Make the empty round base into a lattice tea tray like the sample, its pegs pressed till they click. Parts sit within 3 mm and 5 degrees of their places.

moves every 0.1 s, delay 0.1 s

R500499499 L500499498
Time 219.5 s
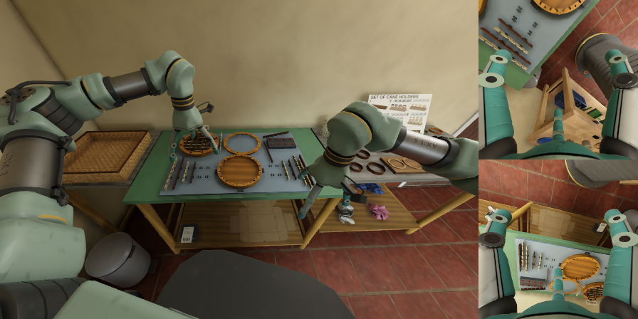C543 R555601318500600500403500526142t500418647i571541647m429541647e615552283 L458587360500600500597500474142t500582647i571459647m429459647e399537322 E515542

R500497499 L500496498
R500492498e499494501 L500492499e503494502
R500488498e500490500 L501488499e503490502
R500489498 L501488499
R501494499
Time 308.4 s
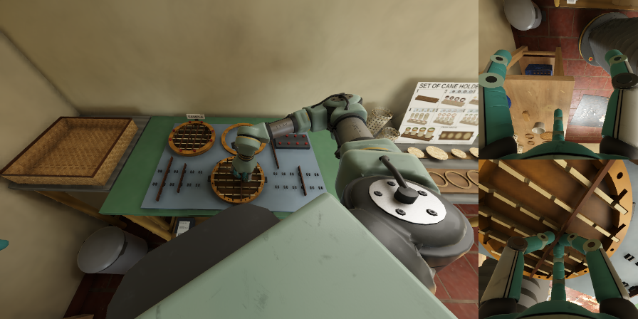C553 R502650340494600502600506499006t500485646i507506645m492506644e573572345 L369582252500600500586500551142t500582647i571459647m429459647e361540184 E470553

R500489499t500501500m495502502
R496486499t500497500i509504501m492504502
R485483500t500496500i506503501m495503501
R469484500
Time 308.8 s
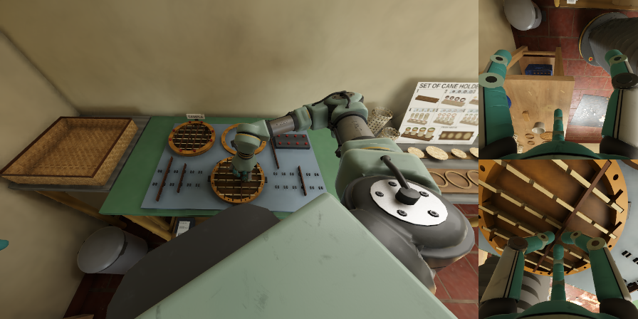C553 R501647340494600502600506499016t500484646i513509646m486509646e573570345 L369582252500600500586500551142t500582647i571459647m429459647e361540184 E470553

R449488501500500499500m499500500
R433493501499500498500i501500500
R423497501499501498500
R418498501
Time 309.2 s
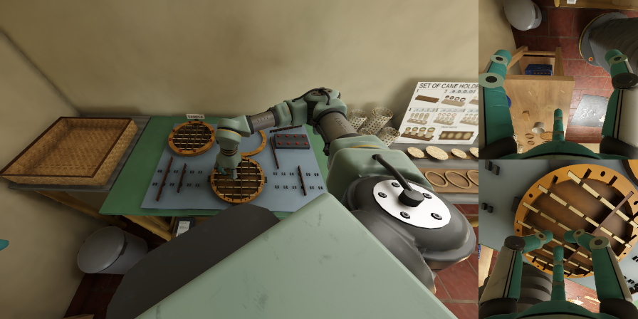C553 R484644341495600501600505499021t500481646i516510647m484509646e558570349 L369582252500600500586500551142t500582647i571459647m429459647e361540184 E470553

R417498500500501499500
R418498500500500499500
R418498500500500498500
R419498501
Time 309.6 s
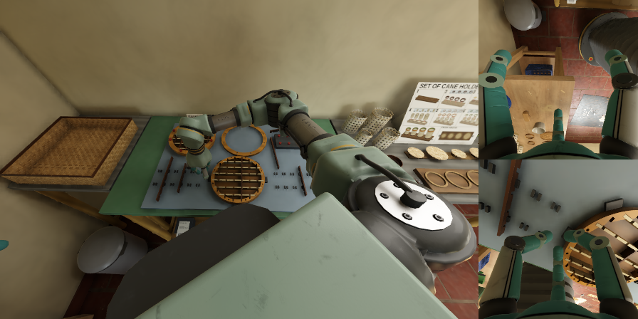C553 R456644341497600500600503498021t500481646i516510646m484509646e530571349 L369582251500600500586500551142t500582647i571459647m429459647e362540183 E470553

R420498501500500499500
R423499501500501499500
R432499501
R444499501
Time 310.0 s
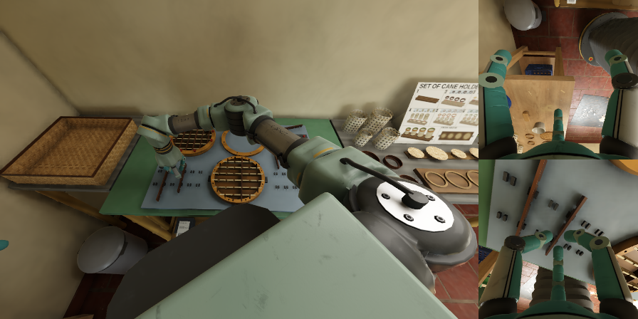C553 R429644342500600500600500498021t500481646i516510646m484509646e502570340 L369582251500600500586500551142t500582647i571459647m429459647e362540184 E470553

R463500501
R481503500
R494507500
R500509500
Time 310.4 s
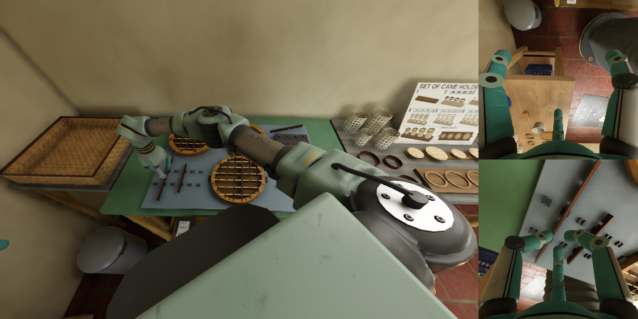C553 R416645342500600500600500497021t500481646i516510646m484509646e485570329 L370582252500600500586500551142t500582647i571459647m429459647e362540184 E470553

R502507500500500500500
hold
hold
hold
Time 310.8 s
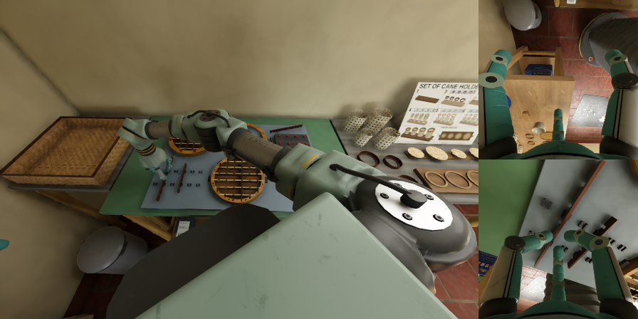C553 R416647342500600500600500497021t500481646i516510646m484509646e484572327 L370582252500600500586500551142t500582647i571459647m429459647e362540184 E470553

hold
R502498499
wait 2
R502497499
R503497499
hold
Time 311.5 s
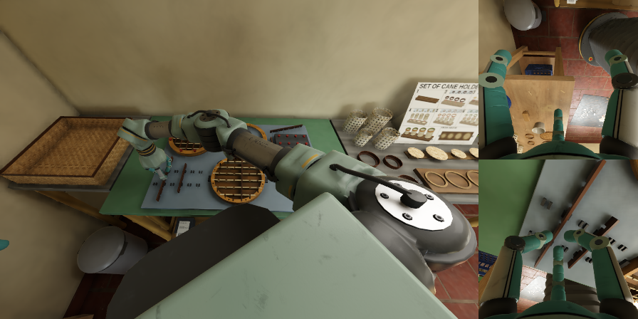C553 R416647342500600500600500497021t500481646i516510646m484509646e484572327 L370582252500600500586500551142t500582647i571459647m429459647e362540184 E470553

hold
hold
R502501499
R502505499
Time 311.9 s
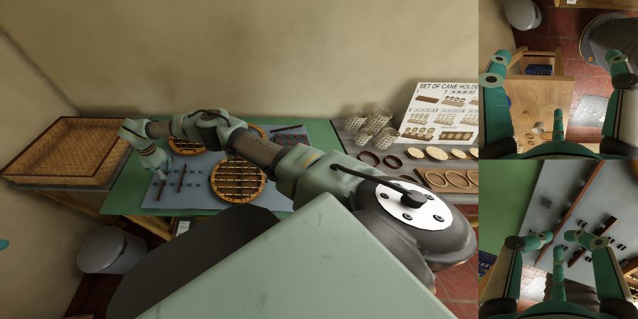C553 R416647342500600500600500497021t500481646i516510646m484509646e484572328 L370582252500600500586500551142t500582647i571459647m429459647e362540184 E470553

R502511499
R503516499t500502500i498499500m502499500
R502515499t500503499i496497498m504498498
R502512499t500503500i498498500m502499500
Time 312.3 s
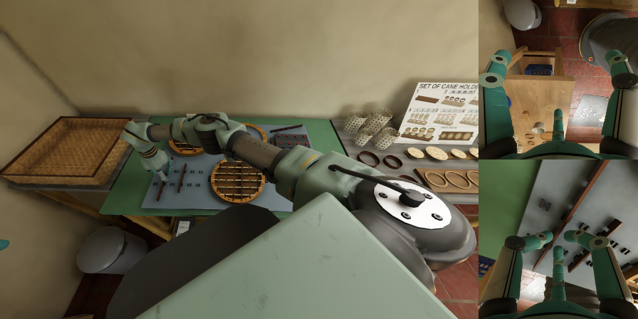C553 R416651342500600500600500497020t500482646i515509646m485509646e483574326 L370582252500600500586500551142t500582647i571459647m429459647e362540184 E470553

Rt500504501i497498501m503498501
Rt500503501i498499501
Rt500505500i496498500m503498500
Rt500506500i495497500m505497500
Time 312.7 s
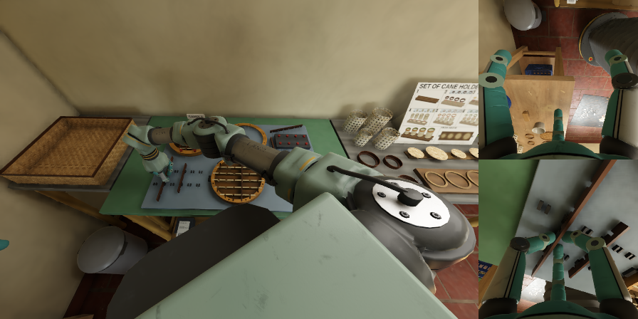C553 R416654342500600500600500497012t500487647i512507647m488507647e483576325 L370582252500600500586500551142t500582647i571459647m429459647e362540184 E470553

Rt500501500m505497500
Ri500500499m505497500
R503499499i501500499m506496499
Rt500506498i495497498m504497498
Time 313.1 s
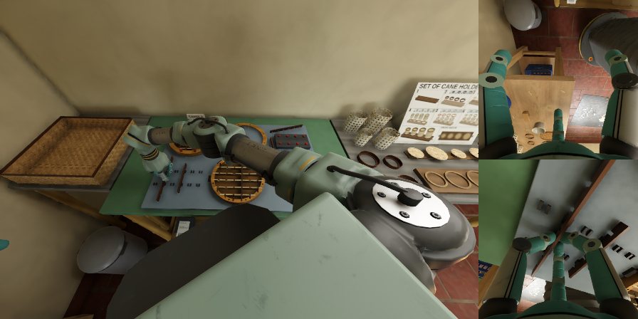C553 R416653342500600500600500497007t500487648i509506647m492505648e483576325 L370582252500600500586500551142t500582647i571459647m429459647e362540184 E470553

Rt500511495i488493494m510493493
Rt500516492i482489490m515490488
Rt500517491i484489489m516489487
R502497499i484490489
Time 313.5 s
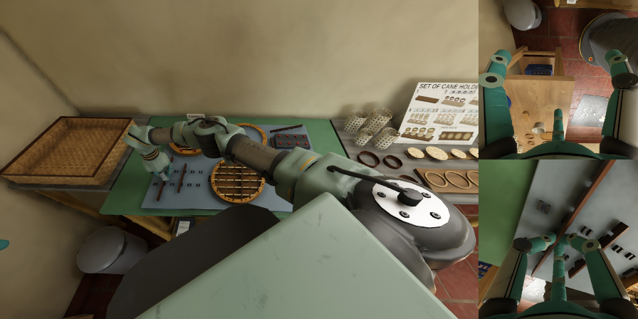C553 R416654342500600500600500497001t500488647i506504646m495504646e483576325 L370582252500600500586500551142t500582647i571459647m429459647e362540184 E470553

R502494499
R503488499
R508477499
R515469499
